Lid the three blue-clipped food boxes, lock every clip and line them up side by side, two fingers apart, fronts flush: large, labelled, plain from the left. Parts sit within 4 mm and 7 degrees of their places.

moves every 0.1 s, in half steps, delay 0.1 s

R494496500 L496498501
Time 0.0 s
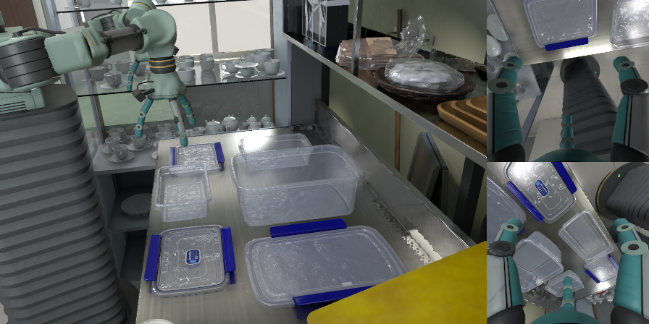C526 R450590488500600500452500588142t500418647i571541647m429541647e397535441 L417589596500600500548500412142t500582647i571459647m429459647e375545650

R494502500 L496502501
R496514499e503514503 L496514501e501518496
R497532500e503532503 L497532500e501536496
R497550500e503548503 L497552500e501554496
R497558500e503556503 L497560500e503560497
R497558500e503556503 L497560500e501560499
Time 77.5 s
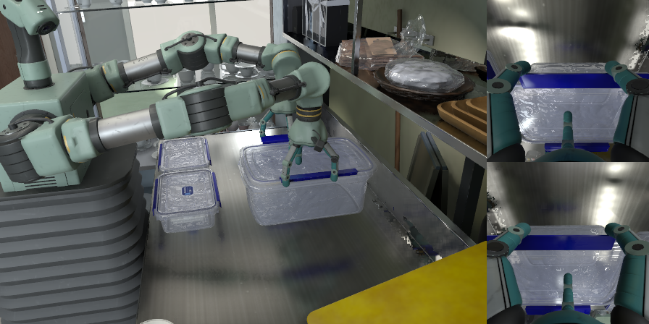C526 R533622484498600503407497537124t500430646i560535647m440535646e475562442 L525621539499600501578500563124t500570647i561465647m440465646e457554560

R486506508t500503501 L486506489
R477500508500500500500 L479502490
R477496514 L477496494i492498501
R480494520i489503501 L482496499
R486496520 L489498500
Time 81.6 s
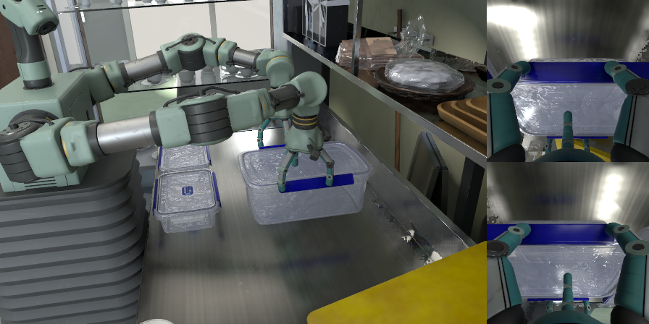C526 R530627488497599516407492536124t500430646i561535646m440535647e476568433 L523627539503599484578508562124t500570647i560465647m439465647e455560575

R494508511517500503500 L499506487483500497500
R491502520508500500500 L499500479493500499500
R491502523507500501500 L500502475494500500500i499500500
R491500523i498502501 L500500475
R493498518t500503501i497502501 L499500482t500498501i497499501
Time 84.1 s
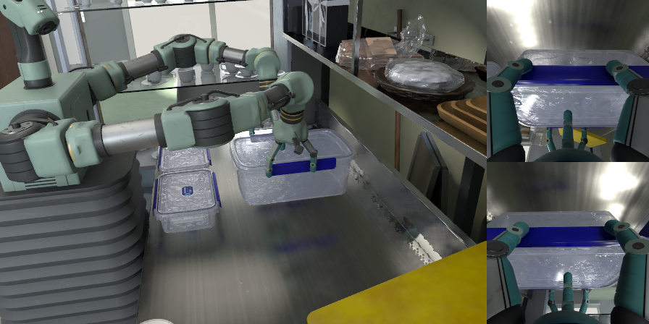C526 R522626516495596527408485536125t500427646i563532646m441534647e476570447 L515627563505596472578514561123t500572646i562469647m441466647e443560596

R473514561503500500500 L479514544
R480516537 L487516518
R487510518t500506501i494501501m502499500 L492512500
R490506510i492501501m503498500 L494504492t500497501
Rt500507501m504498501 L496504490
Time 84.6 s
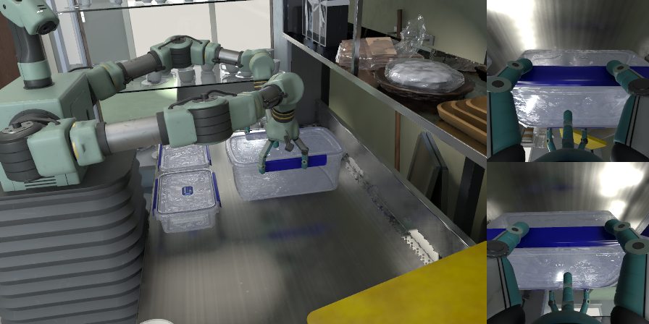C526 R519629523496596528408486537125t500427646i564531646m441533647e475572453 L512630570505596473578513561124t500572646i562469647m441466647e441562600

Rm502499500
R492504508t500505501i494502501m500501500
Rm498501500
Rt500504501i495502501
Ri496501501m498501500
R492504506t500503501i497502501m498501500 L496502493t500498501i499497501m499499500
R493504501t500502501i498503501m497502500 L494502497t500499500i500496500m497498499
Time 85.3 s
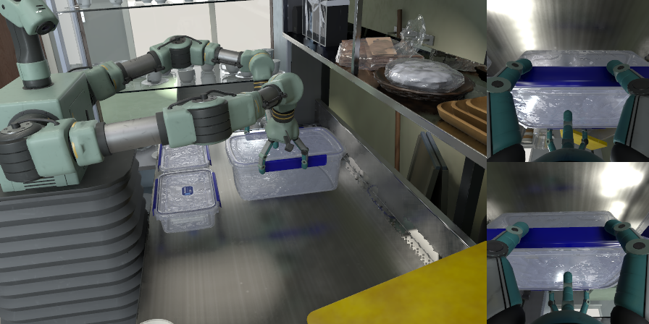C526 R519629523496596527408486537125t500427646i564531646m442533647e475572454 L512630570505596473578513561124t500573646i562469646m441466647e441562601

R494504494t500501500i500504500m496503499 L494502503t500500501i501496500m497498499
R494502489m496502499 L494500511i500496500
R496500484i499504500 L494498514i501496500m498499500
R497496483t500501501i499504501 L493494513i500498500
R497492486t500500501i499502501 L493490507
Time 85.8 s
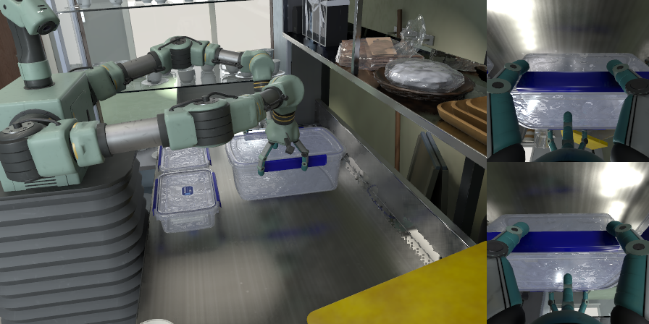C526 R519630522495596528408485536129t500428646i563536646m438536647e476572451 L512631573504596472579514560129t500573647i563463647m437464647e440563601

R496486490i499500500 L496484501i500501500
R497472494 L497472500
R497454494 L499454499
R499438496 L497438497
R496430496i501500500 L497432497
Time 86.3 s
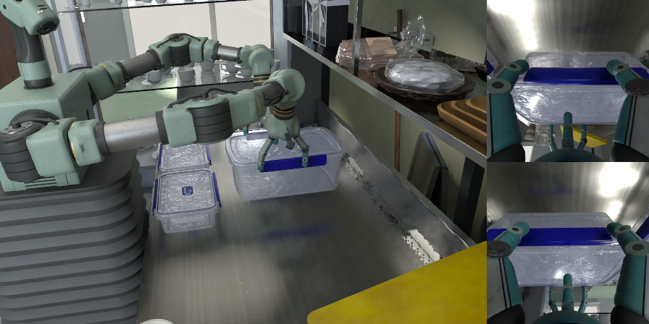C526 R519623521495596528408485536129t500428647i562536646m437536647e475568450 L512623574504596472579514560130t500573647i563464647m437463647e439559601

R494440497 L496440496
R494456497 L497456497
R497476497 L497476497
hold
L497496497
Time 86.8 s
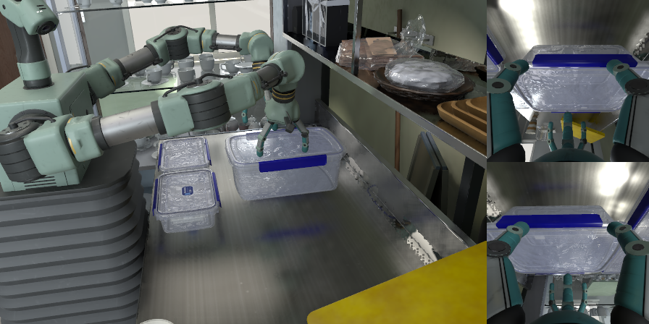C526 R519615521495596528408485536129t500428647i563537646m437536647e475563451 L512615574504596472579514560130t500573647i563464647m437463647e439554600

hold
hold
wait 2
R496498496 L496496496
R496498493 L496496493
hold
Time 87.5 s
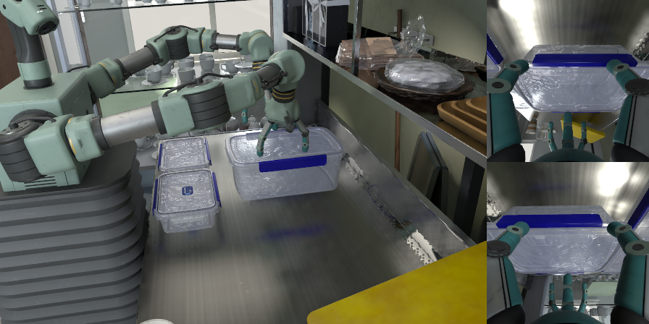C526 R519615521495596528408485536129t500428647i563537646m437536647e475563451 L512615573504596472579514560130t500573647i563464647m437463647e439554600

R496498493
hold
hold
hold
R487498493499498499500t500503500i496498501m504498501 L493498493501510499500t500498500i496502501m503502501
R476498490497496497500t500510501i487493502m513493502 L487498487501522499500t500489501i486508502m514508502
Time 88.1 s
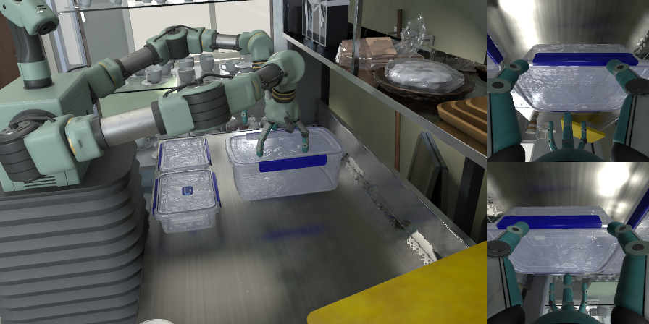C526 R519615520495596528408485535129t500428647i563537646m437536647e475563450 L512615573504596472579514560130t500573647i563464647m437463647e439554600

R459498484496494496500t500504500i495497501m505497501 L480498480504542496500t500497500i495503501m504503501e514492483
R446498480494492494500t500510501i487492501m513493501 L475498475506558494500t500488501i485508501m515509501
R435498477494490494500t500496499i506503499m494504499 L469498466507574493500t500504499i506496498m494497498
R428500476492488494500 L466498463507582493500
R425500479492488494500 L466500463507586493500
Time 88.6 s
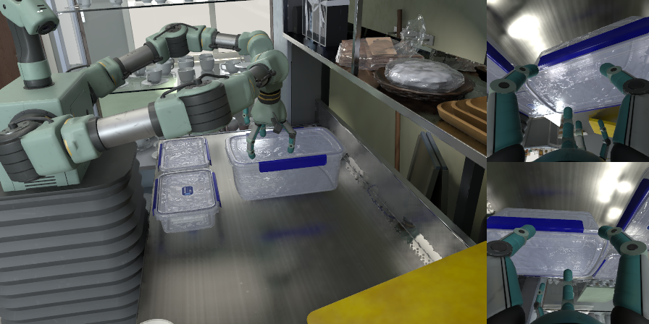C526 R509615517498597524405490531111t500435647i554531648m446531648e475561442 L507615568497597475597509524109t500565648i553469648m446469648e439552599

R426500480492488494500m496502499 L469500463506588492500
R431500484493488493500 L472500463503588489500i502499500
R432500489493488493500 L475498460500588489500
R435500491493488493500 L477498460497588489500
R435498491492488492500 L477498460497588489500
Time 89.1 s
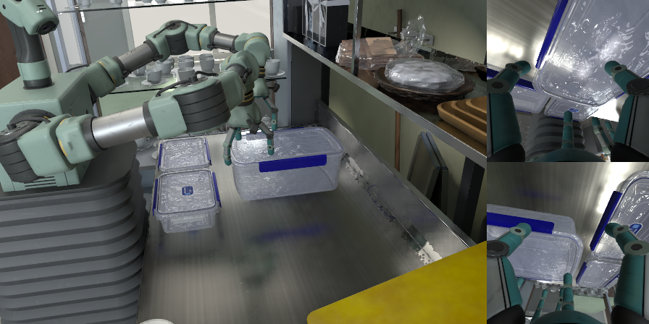C526 R492616513502598517402498521124t500430647i561535647m439535647e474557434 L500616559490598484586501450124t500570647i561465647m439465646e440549596

R435500491492488492500 L477500460497588489500
R435500491492488492500 L477500460497588489500
R435500491492488494500 L477500460497588489500
R435498491493488493500 L476498459497586489500
R432500494493488493500 L473498456496586490500
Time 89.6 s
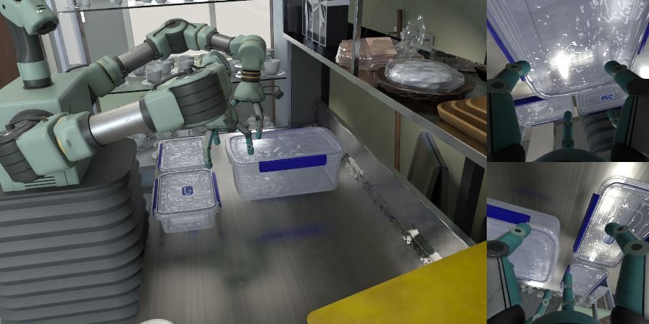C526 R478616511507599511401506511124t500430647i561535647m439535647e473553435 L495616551489599489533493406124t500570647i561465647m439465646e441548593

R429500494493488493500 L473500453494586492500
R426500497494488492500 L470500448492588494500
R424500500494488492500 L469500443489588497500
R419500501494488492500 L468500439487588501500
R419500501494488492500 L468500439487588501500
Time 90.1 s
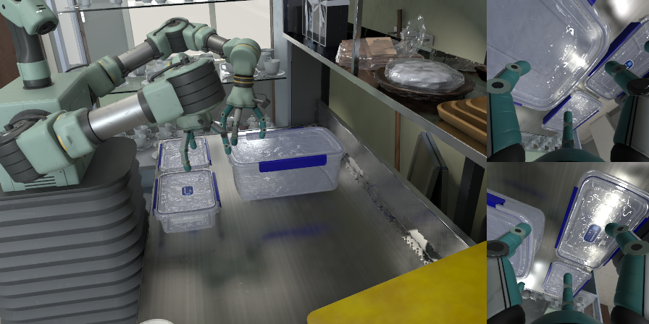C526 R461617511513599507401513502124t500430647i561535647m439535647e472549440 L489617539486599490465486407124t500570647i561465647m439465646e443547590

R419500501494488492500 L468502436489588503500
R421500503493488490500 L466500435487586501500
R419500501493488490500 L466500435487586501500e524496453
R419500501494488492500 L465500436487586501500
R422502501496490493500 L458502435490578501500
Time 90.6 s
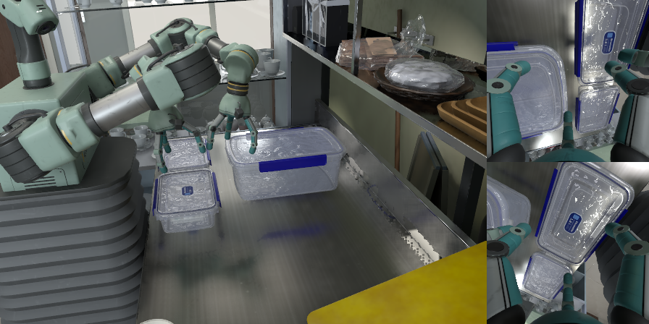C526 R445617512520598504402520492124t500430647i561535647m439535647e470545450 L482617527480598493418479447124t500570647i561465647m439465646e447547583

R428506501496490493500 L448504433492566500500
R441518500 L444518438494546500500
R453534499 L444532446496528501500
R470552499499498499500 L456552462499514501500
R484564499 L473562476
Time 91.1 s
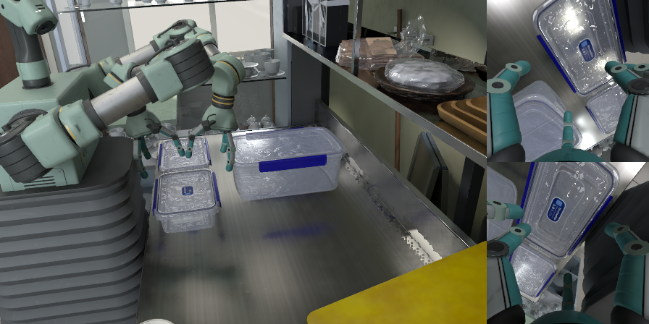C526 R432622512523597503404524487124t500430647i561535647m439535647e466545464 L471622513477597497404476485124t500570647i561465647m439465646e451547575

R493558499 L486558489
R496546499 L493546496
R496524499 L496524499
hold
hold
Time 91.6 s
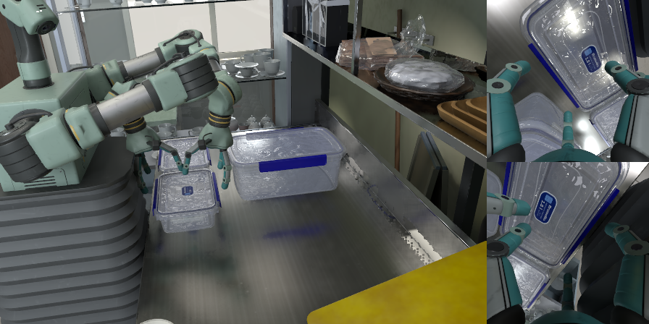C526 R430633513524597503404524486124t500430647i561535647m439535647e467553470 L468632511477597497404476487124t500570647i561465647m439465646e454555574

L499498499
hold
hold
hold
R500498500
R500498500 L499498499
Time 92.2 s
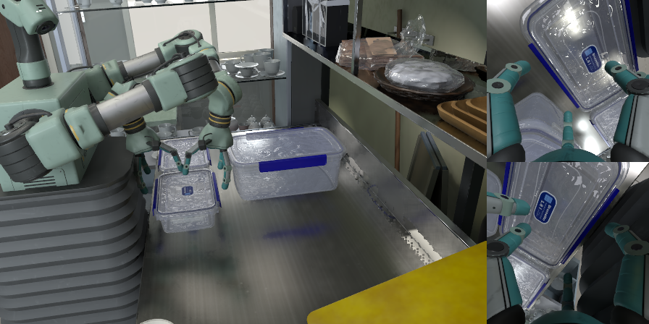C526 R430632513524597503404524486124t500430647i561535647m439535647e467553469 L469633511476597497404476487124t500570647i561465647m439465646e454555574

R500498500
hold
hold
R499506499 L497506500
R497518497501500501500 L494516500
R497530497 L494530500499498499500
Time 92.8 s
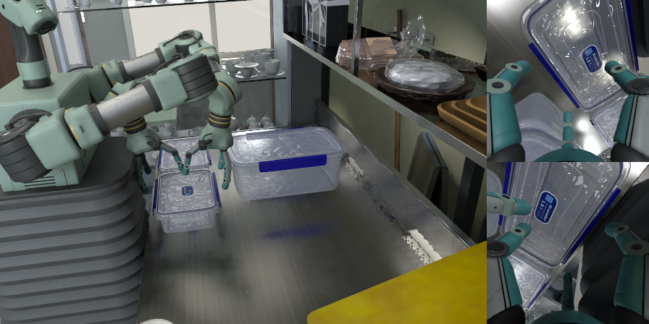C526 R431633513524597503404524486124t500430647i561535647m439535647e467553469 L469633511477597497404476487124t500570647i561465647m439465646e454555574

R497538497 L497538500
R499540499 L497542500
R497540500 L499540499
R497530500 L499530499
R499522499 L499522499500500500500
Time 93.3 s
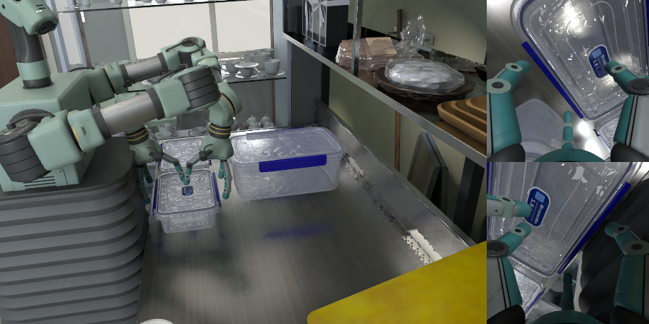C526 R431642513523597503404523486124t500430647i561535647m439535647e468561471 L468642512477597496404477486124t500570647i561465647m439465646e455562574

R504510499 L492510497
R513504499 L482502496
R517498500 L479498496
R516498501 L482496496
hold
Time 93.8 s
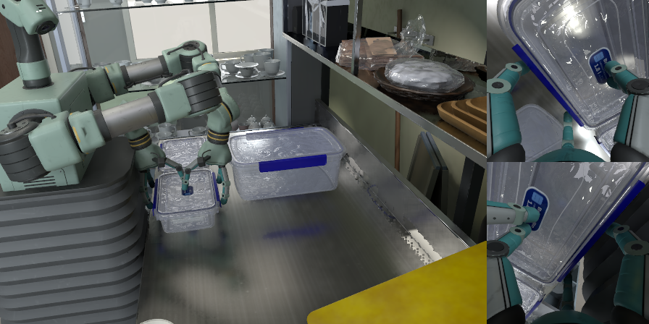C526 R433645513523597503404523486125t500430647i561536647m439536647e469562470 L466645511477597496404477486125t500570647i561464647m439464646e455563575

Ri500498500m500498500 L492498497
Li500503500m500503501
Ri499496500m500496500 Li500504500m500504501
Ri499495500m500495500 Li499505500m501505501
R501496499i499494500 Li499505501
R501490499m501495500 L493492499i499506501m501506501
R501480499i500494501m501494501 L493480499m501507501
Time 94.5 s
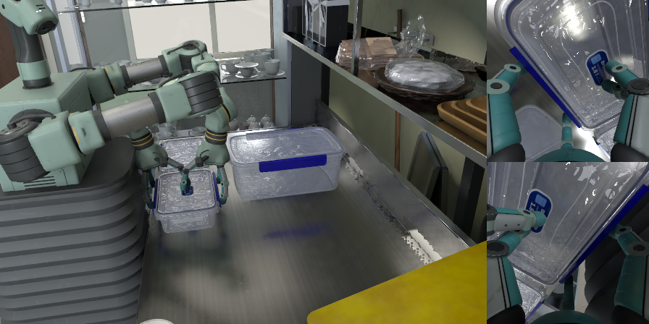C526 R433645513523597503404523486126t500430646i561538646m439537646e469562469 L466645511477597496404477486126t500570647i561463646m439462646e455563575

R501458499i500493501 L493458499
R501434499m501494501 L493434499i499506501m501507501
R501406499i500492501m501493501 L493406499i499507501m501508501
R501386499 L493386496
R504376499i500492501m502493501 L494376497i499507501m501508501
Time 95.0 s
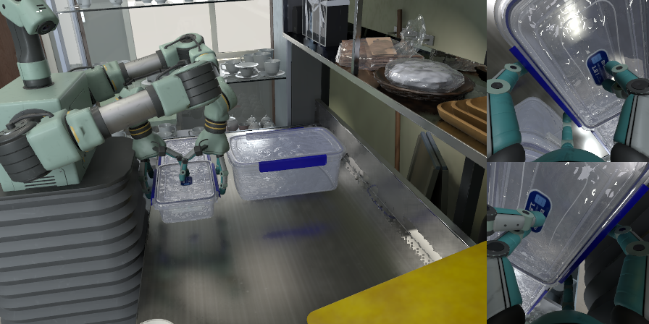C526 R433632513523597503404523486126t500430646i561537646m439536646e468551466 L466632511478597496404477486126t500570647i561463646m439463646e453553576

R507378496501498499500m502493501 L496378496500498503500i499507501m501508501
R516394487501490499500 L506396497500490503500m501509501
R528416477501482499500i499492501m502493501 L517418494500482503500i498508501
R547446465500472500500i499491501 L533448496500472503500
R559470455501464499500m502492501 L544470493500464503500m501509501
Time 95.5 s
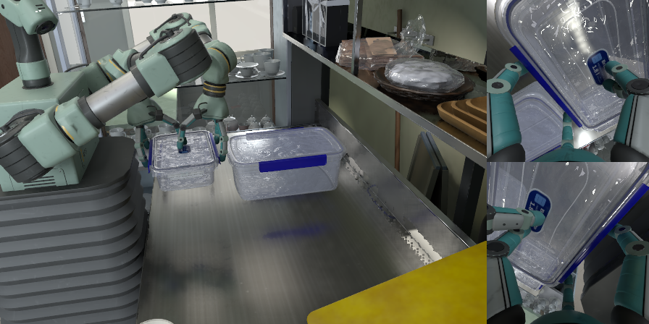C526 R435610511523597505405523481125t500430646i561536646m439536646e466538456 L468610511478597495404478481125t500570647i561464647m439464647e449542575

R569488448501458499500 L551486492500458503500
R575494445501456499500i499490501 L552494490500454503500i498508501
R578496445501454499500 L551496489499454501500m501510501
R578496445501454499500m502492501 L550498490499454501500
R581494448503454497500 L548496489499454501500i498508501
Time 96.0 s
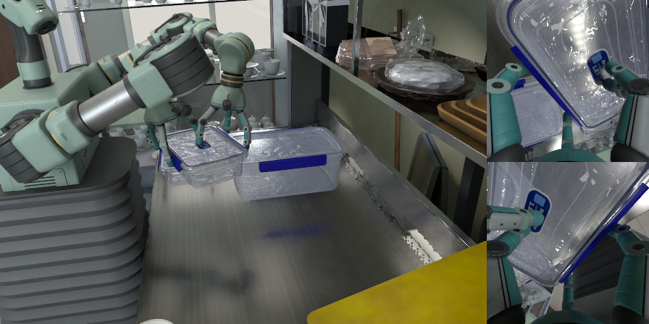C526 R450607500519598511415522453125t500430646i561536646m439536646e468539431 L481607510480597489415477452125t500570647i561464647m439464647e450542572

R582496449503454497500 L547498487499454501500
R586496451503454497500m502492501 L545498486500454500500
R588496452503454497500i498490501 L544498485500454500500
R589494453503454497500 L544496482499454501500
R589494453501454496500 L542496480497454500500
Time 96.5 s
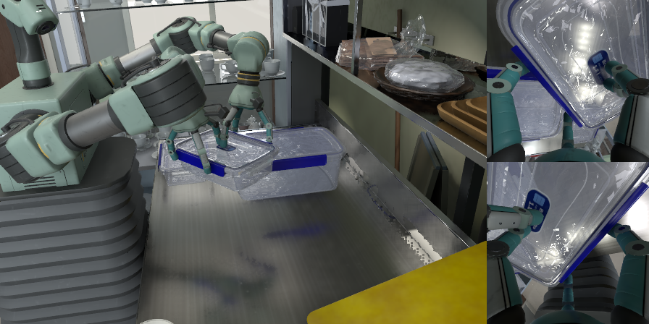C526 R470607486513597518439522424125t500430647i561535646m440535647e465545404 L495607508486597482440477423124t500570647i561465647m439464647e453545567

R591496455500454497500 L542496477497454500500i498508500m502510500
R593496458501454499500m501492501 L541496476499454499500
R593496461501452499500 L540496475497454500500
R593494461503452497500 L540496472497454500500m502511501
R593494463503452497500i497491501 L540496469497454500500i498507501
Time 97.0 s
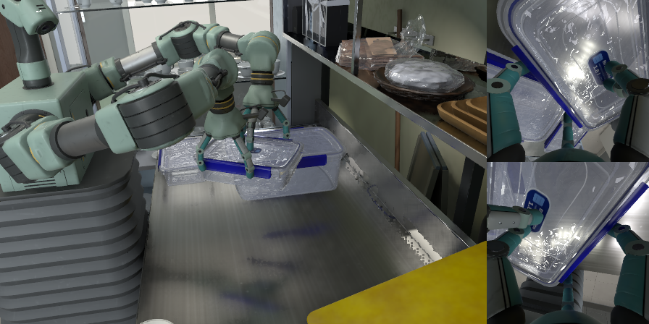C526 R490607475506597522470522407124t500430647i561535646m439535647e462549396 L506607504493597478471477407124t500570647i561465646m439465646e455548561

R593494466503454497500m501491501 L540496469499456499500
R592498468501454499500 L538498468499456499500m502511502
R586502473501456499500 L535502468499458499500
R574516480501462499500 L530516470499464499500
R555532487501470499500 L523532475499472499500i499506501
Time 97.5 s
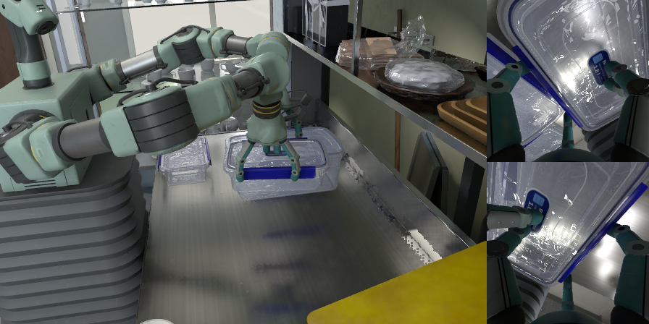C526 R511608465498597523503523403124t500430647i561535646m439535647e465552400 L516608498501597478503478403124t500570647i560466646m439465646e457550551

R531554497501480499500 L511554480499482499500m503511501
R513570504m502492500 L503572486496490499500
R500580508 L497584492
R496584510 L496588493e511550497
R494584511m503492501 L496584493499498499500e508548492
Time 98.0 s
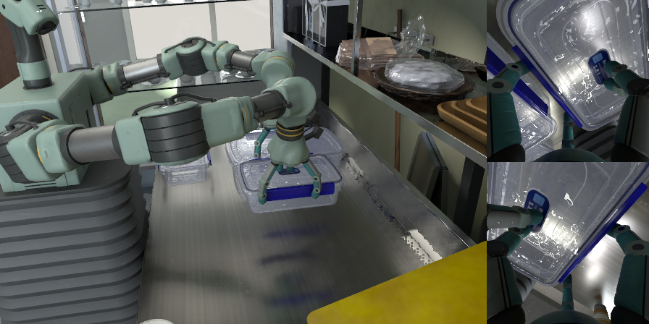C526 R518621463496597523513523404124t500430647i561535646m439535646e468559401 L520620496503597477514477404124t500570647i561465647m439465647e460558551

R494578511 L494578492i498506501e510552490
R493562510m503493501 L494562492
R493544510 L496544493
R494524511 L494522494
hold
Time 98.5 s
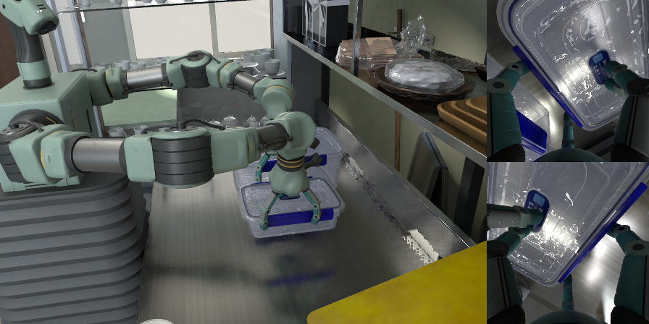C526 R518637463496597523513523404124t500430647i561535646m439535646e469568401 L519637496503597478514477404124t500570647i561466647m439465647e461567551

L496498493i498505500
L496496493m503510501
hold
R493496510i497492502 L496498493
R491502511 L494504494
R490510513m503493502 L493510496
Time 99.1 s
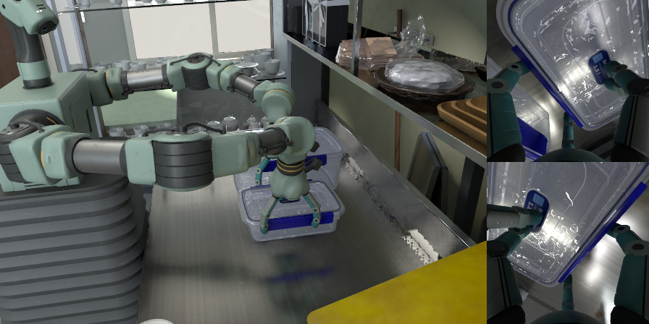C526 R518639463496597523513523404124t500430647i561535647m439535646e469569401 L519639496503597478514477404124t500570647i561466646m439465647e461568551

R491520514503498500500 L492520497
R491524514i497492501 L493524496499498499500i499504501
R493520513 L492520494
R493512510 L494510494
R496504501 L493502504m504510501
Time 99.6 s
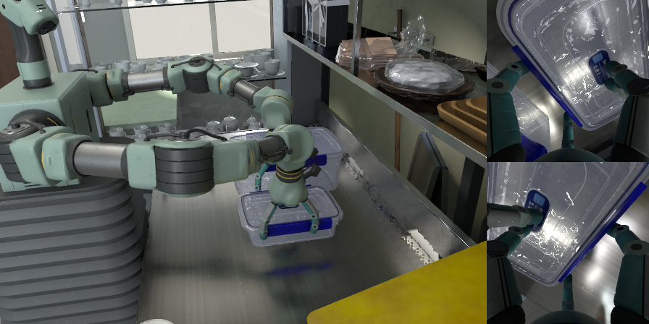C526 R517644463496597523514523404124t500430647i561535647m439535647e470572401 L519644497504597478514477404124t500570647i561465647m439465647e461571552

R497498492m503492500 L493498513
R499498490i497493500m503493500 L493498513
R499498493500498500500i497496500m502496500 L496498510
Ri499498500m501499500 Li500497500m501504501
Ri500499500m499500500 L496494504
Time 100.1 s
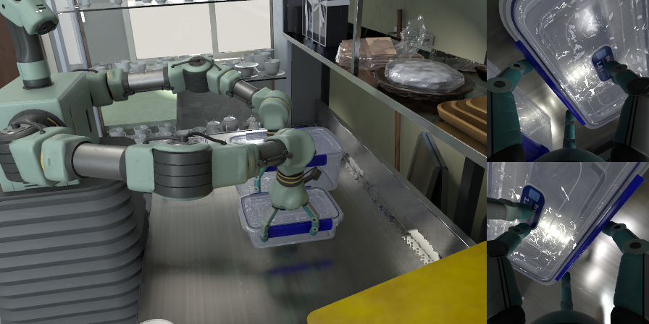C526 R518645461496597524514524404118t500430647i559528647m441529647e469573400 L518645499504597477514477404119t500570647i560469647m441472647e461571555

Ri501501500m499504500 L496482504i501496499m499501500
Rm498506499 L496468501m499500500
Ri501503499 L496448501m498499499
Ri501505499 L496438501m498497499
Ri501505499 L496438501m498496499
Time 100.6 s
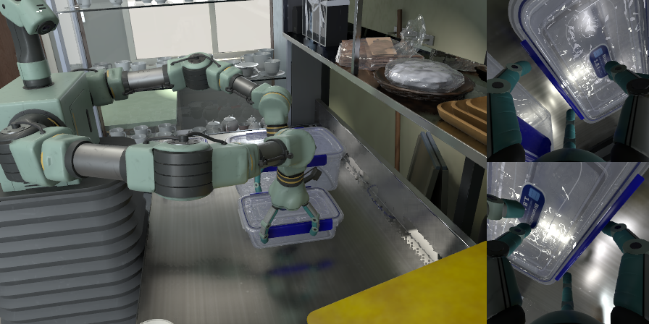C526 R518645461496597524515524404121t500430647i560530647m440534647e469573400 L518639499504597477515477404121t500570647i561465646m440472647e460566556

Ri501504500 L496448501m500494499
L496468501m500495500
L497484503
hold
hold
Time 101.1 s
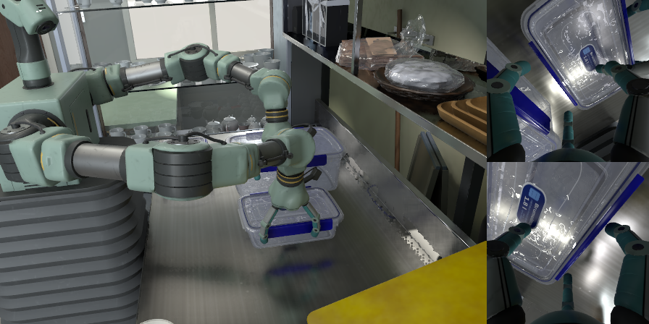C526 R518645461496597524515524404124t500430647i561535647m439535646e469573400 L518631499504597477515477404124t500570647i561465646m439466647e460562555

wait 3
R494496503 L493496504
hold
R496496504
L497498503
R497496503
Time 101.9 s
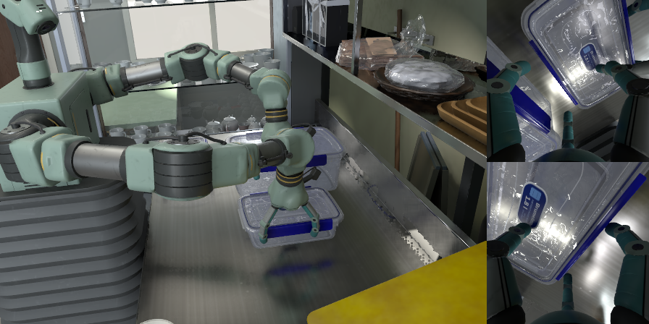C526 R517645462496597523515524404124t500430647i561535647m439535646e469573400 L518630499504597477515477404124t500570647i561465646m439465647e460562556

hold
hold
R497494503499500499500
R499494507496500499500
R497494514
R496494518496500499500
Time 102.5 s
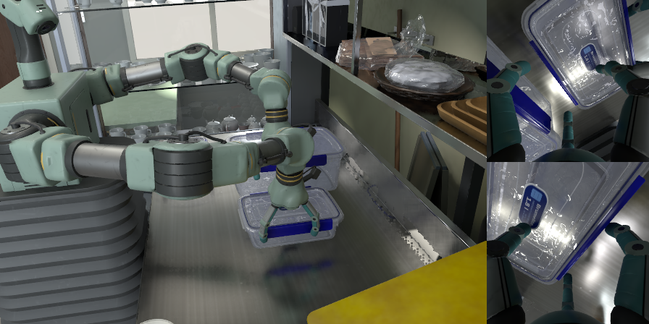C526 R517644462497597522515523404124t500430647i561535647m439535646e470572401 L518631499504597477515477404124t500570647i561465646m439465647e460562556

R494496520
R494496520
R494496520
R493496521
R494496520
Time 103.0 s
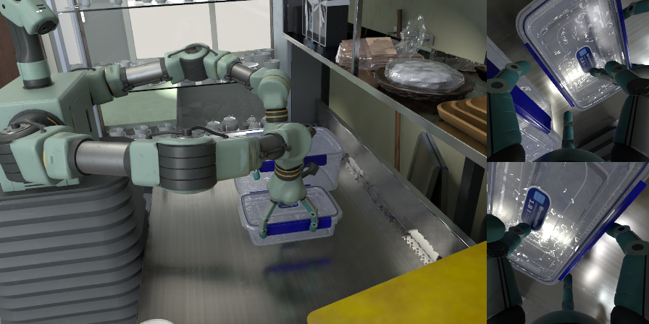C526 R517644466497598521515521403124t500430647i561535647m439535646e470572403 L518631499504597477515477404124t500570647i561465646m439465647e460562556

R496498516
R497498511
R496498507
hold
hold
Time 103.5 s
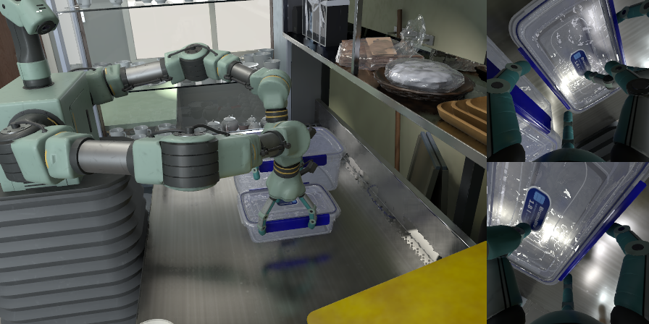C526 R517644469497598521515521403124t500430647i561535647m439535646e471572405 L518631499504597477515477404124t500570647i561465646m439465647e460562556

R497496497
R500496492
R499496490
R499496490
R497486494
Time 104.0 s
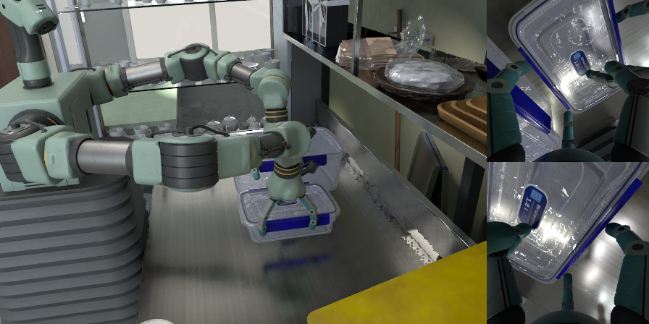C526 R517644467497598521515521403124t500430647i561535647m439535646e471572405 L518631499504597477515477404124t500570647i561465646m439465647e460562556

R497474497
R497454500
R497440503
R497436503
R497446503
